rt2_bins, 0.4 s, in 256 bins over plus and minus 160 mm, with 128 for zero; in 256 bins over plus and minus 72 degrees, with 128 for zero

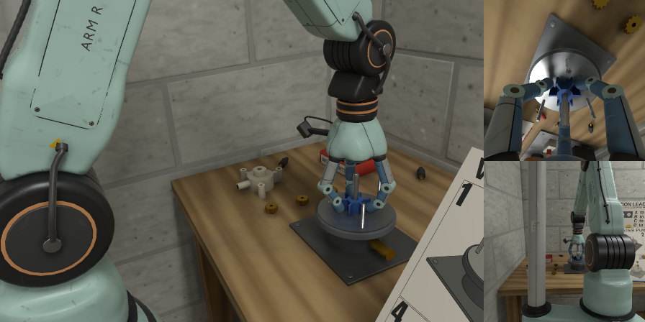R 389 120 79, 0 -1 -100, 98 17 0, 40, tips 0 -28 147, 24 14 146, -24 14 147. Base. Camera 119 -375 421, 16 89 -42, 97 -21 -9

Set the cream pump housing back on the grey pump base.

0 127 130 164 128 128 129 183 128 128 128 128 128 128 128 128 128 128 128 128
